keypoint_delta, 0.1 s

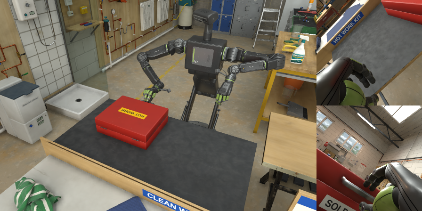R -71 902 1394, -38 53 -76, -25 -85 -47, 30, tips 15 25 124, 24 69 126, 6 70 125, -10 40 66, -22 39 59. L 417 813 1257, 0 100 -1, 59 1 81, 21, tips 15 -29 124, 24 -65 125, 6 -64 125, -10 -40 66, -22 -39 60. Base. Camera 996, 0 56 83, 100 -1 0

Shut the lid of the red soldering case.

R507489515501502502501502501t500500500i500500500m500500500r500500499l500500500 L500500500503500504497500496t500499500i501500500m500500500r500500500l500500500
